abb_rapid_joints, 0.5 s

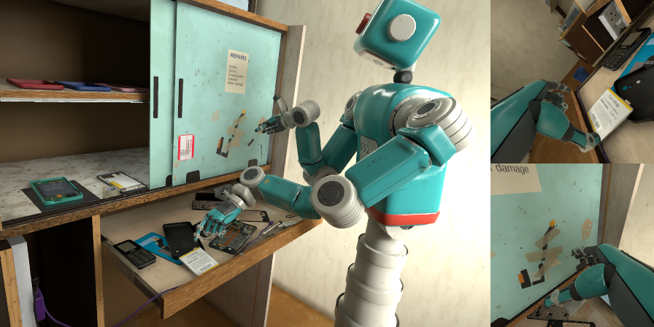R joints 24 3 -14 145 -59 -112 91, 321 -227 277, 83 -23 -52, -26 -97 1, 63, tips 10 -8 81, 14 69 82, 3 70 83, -8 70 80, -19 69 68. L joints 48 4 -60 68 -16 -89 98, 443 63 70, 27 12 -96, -67 -69 -28, 46, tips 10 7 79, 10 -69 80, 4 -29 49, -7 -26 44, -14 -25 39. Torso joints 307. Camera 427 653 411, -8 -96 -27, -99 6 9
T_ROB_R: MoveAbsJ [23.6,3.4,-13.7,145.1,-58.9,-112.2,91.4], vmax, fine, tool0;
T_ROB_R: g_MoveTo 63.4;
T_ROB_R: Set_thumb [9.8,-7.6,81.3];
T_ROB_R: Set_index [13.9,69.4,82.1];
T_ROB_R: Set_middle [2.6,69.8,82.7];
T_ROB_R: Set_ring [-8.3,70.1,80.3];
T_ROB_R: Set_little [-18.6,68.6,67.6];
T_ROB_L: MoveAbsJ [48.3,4.3,-60.1,67.7,-16.0,-89.0,98.4], vmax, fine, tool0;
T_ROB_L: g_MoveTo 46.4;
T_ROB_L: Set_thumb [10.1,7.4,79.4];
T_ROB_L: Set_index [9.9,-69.2,80.1];
T_ROB_L: Set_middle [3.7,-28.7,49.1];
T_ROB_L: Set_ring [-6.9,-26.0,43.7];
T_ROB_L: Set_little [-14.4,-25.5,39.3];
Set_torso [307.5];

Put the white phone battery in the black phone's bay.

T_ROB_R: MoveAbsJ [23.6,3.4,-13.7,145.1,-58.9,-112.1,91.5], vmax, fine, tool0;
T_ROB_L: MoveAbsJ [45.8,7.7,-49.4,60.5,-0.7,-66.6,96.1], vmax, fine, tool0;
T_ROB_L: g_MoveTo 46.8;
T_ROB_L: Set_thumb [10.0,7.5,79.3];
T_ROB_L: Set_index [9.8,-69.4,80.1];
T_ROB_L: Set_middle [3.7,-28.7,49.0];
T_ROB_L: Set_ring [-6.9,-26.1,43.6];
T_ROB_L: Set_little [-14.2,-25.5,39.3];
